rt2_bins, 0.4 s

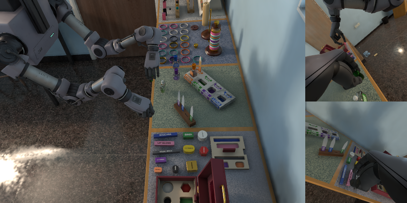R 621 -217 188, 3 1 -100, 100 0 3, 18, tips 15 30 124, 22 63 125, 5 64 125, -11 40 66, -27 38 60. L 576 64 146, 1 -14 -99, -6 99 -15, 13, tips 15 -32 124, 22 -60 125, 5 -61 125, -11 -55 122, -30 -56 110. Base. Camera 903 -847 1083, -22 60 -77, 97 22 -11

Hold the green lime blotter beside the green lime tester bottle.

0 128 128 128 128 128 128 207 128 128 128 128 128 128 128 128 128 128 128 128 128 128 128 128 128 128 128 128 128 255 128 128 128 128 128 128 128 128 128 128 128 128 128 128 128 154 41 168
